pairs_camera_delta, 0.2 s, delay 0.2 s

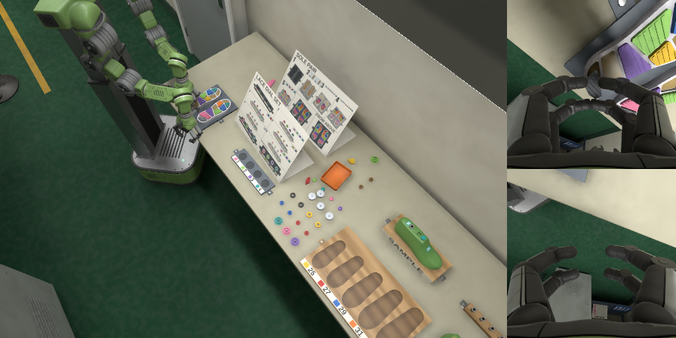R -308 -151 1850, -3 61 79, 84 45 -32, 36, tips 18 -26 131, 18 26 131, -18 26 130, -18 -26 131. L -333 -331 1974, 6 64 77, 99 3 -10, 12, tips 18 16 131, 18 -13 131, -18 -7 131, -18 5 131. Base. Camera 1593, -8 -47 -88

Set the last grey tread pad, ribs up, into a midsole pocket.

R: position x=+0 y=+0 z=+0 grip=+1 thumb thumb_x=+0 thumb_y=-1 thumb_z=+0 index index_x=+0 index_y=+0 index_z=+0 middle middle_x=+0 middle_y=+0 middle_z=+0 ring ring_x=+0 ring_y=+0 ring_z=+0 | L: position x=+0 y=+3 z=+5 rotation rx=-0.2 ry=+0.3 rz=+0.0 grip=-12 thumb thumb_x=+0 thumb_y=-4 thumb_z=-2 index index_x=+0 index_y=+5 index_z=-3 middle middle_x=+0 middle_y=+4 middle_z=-2 ring ring_x=+0 ring_y=-5 ring_z=-3
